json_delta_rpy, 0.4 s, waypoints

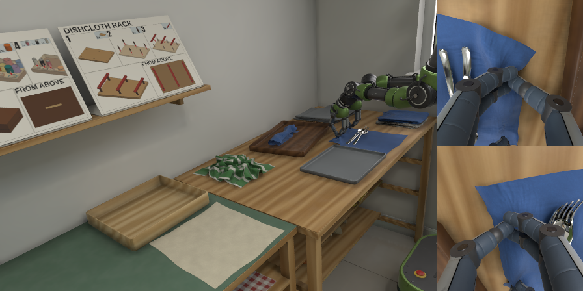R 581 -77 37, 6 -1 -100, -100 0 -6, 0, tips 0 -4 145, 12 1 146, -12 1 146. L 581 61 36, 6 0 -100, 100 0 6, 0, tips 0 6 145, 12 0 146, -12 -5 147. Base. Camera -188 1542 635, 70 -63 -35, -70 -71 -12

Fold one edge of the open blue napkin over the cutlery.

{"right": {"position": {"x": -8.5, "y": -0.3, "z": 11.4}, "rotation": {"roll": -0.3, "pitch": -3.9, "yaw": 0.0}, "thumb": {"thumb_x": 0.0, "thumb_y": -1.0, "thumb_z": 1.0}, "index": {"index_x": 0.0, "index_y": 3.0, "index_z": 0.0}, "middle": {"middle_x": 0.0, "middle_y": 3.0, "middle_z": 0.0}}, "left": {"position": {"x": -9.2, "y": -0.7, "z": 11.1}, "rotation": {"roll": -0.2, "pitch": -4.0, "yaw": 0.0}, "thumb": {"thumb_x": 0.0, "thumb_y": -16.0, "thumb_z": -8.2}, "index": {"index_x": 0.0, "index_y": 10.0, "index_z": -5.1}, "middle": {"middle_x": 0.0, "middle_y": 14.3, "middle_z": -6.8}}, "base": {"forward": 0.1, "left": 0.0, "turn_left": 0.0}}
